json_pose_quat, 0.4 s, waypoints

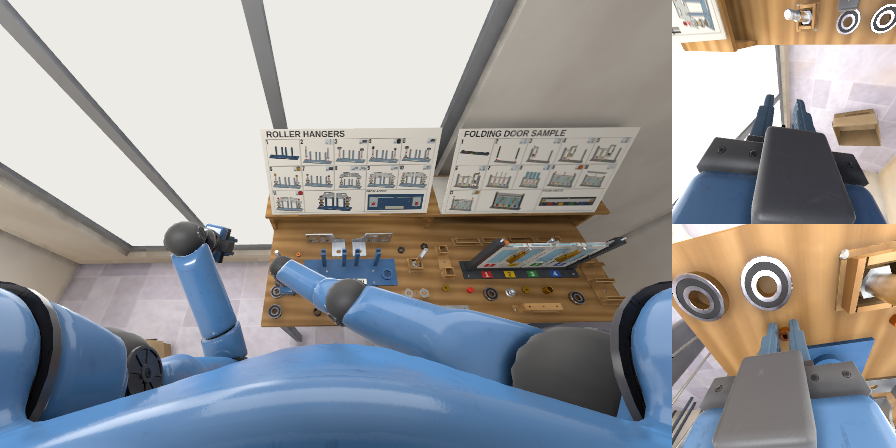R 385 170 14, 0 0 -100, 100 2 0, 17. L 434 324 294, 39 1 -92, -90 22 -37, 29. Base. Head 0 58. Camera 99 0 956, 53 0 -85, 0 -100 0
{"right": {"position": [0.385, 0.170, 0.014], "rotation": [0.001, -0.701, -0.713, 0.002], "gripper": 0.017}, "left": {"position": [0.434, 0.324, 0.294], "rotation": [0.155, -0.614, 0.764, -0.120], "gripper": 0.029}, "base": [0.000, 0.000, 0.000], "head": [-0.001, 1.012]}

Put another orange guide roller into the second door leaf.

{"right": {"position": [0.386, 0.156, 0.063], "rotation": [-0.004, -0.701, -0.713, -0.003], "gripper": 0.000}, "left": {"position": [0.437, 0.321, 0.346], "rotation": [0.181, -0.609, 0.762, -0.123]}}
